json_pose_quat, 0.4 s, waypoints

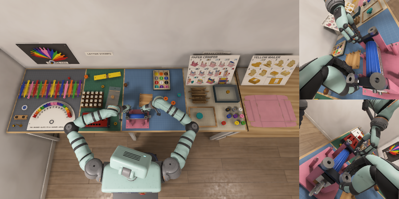R 505 -74 143, 0 2 -100, 3 100 2, 19, tips 12 22 104, 20 54 105, 5 53 105. L 507 74 146, 1 1 -100, -64 77 0, 19, tips 12 -22 104, 19 -53 105, 5 -54 106. Base. Camera 103 -98 1420, 37 -1 -93, -1 -100 0
{"right": {"position": [0.505, -0.074, 0.143], "rotation": [0.002, -0.015, -1.000, -0.009], "gripper": 0.019, "thumb": [0.012, 0.022, 0.104], "index": [0.020, 0.054, 0.105], "middle": [0.005, 0.053, 0.105]}, "left": {"position": [0.507, 0.074, 0.146], "rotation": [0.007, -0.342, 0.940, 0.005], "gripper": 0.019, "thumb": [0.012, -0.022, 0.104], "index": [0.019, -0.053, 0.105], "middle": [0.005, -0.054, 0.106]}, "base": [0.000, 0.000, 0.000]}

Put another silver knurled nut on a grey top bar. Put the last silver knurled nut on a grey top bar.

{"right": {"position": [0.506, -0.075, 0.142], "gripper": 0.004, "thumb": [0.015, 0.043, 0.097], "index": [0.018, 0.042, 0.102], "middle": [0.005, 0.045, 0.101]}, "left": {"position": [0.507, 0.074, 0.149], "gripper": 0.004, "thumb": [0.013, -0.042, 0.098], "index": [0.018, -0.043, 0.103], "middle": [0.005, -0.043, 0.101]}}
